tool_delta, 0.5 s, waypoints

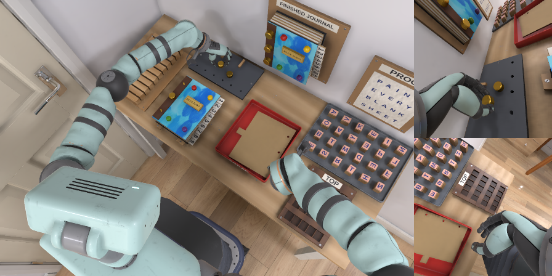R 74 867 228, -38 71 59, 39 71 -59, 20, tips 13 23 104, 20 56 105, 5 56 105. L -72 981 672, -1 100 0, -99 -1 -14, 17, tips 13 -24 104, 19 -53 105, 5 -53 105. Base. Camera 1029, -12 92 36, 99 12 0

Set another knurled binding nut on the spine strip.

R500500500500499499501t500499500i501500500m500501500 L500502488500500499486t500490498i500505499m500505498 B500500500
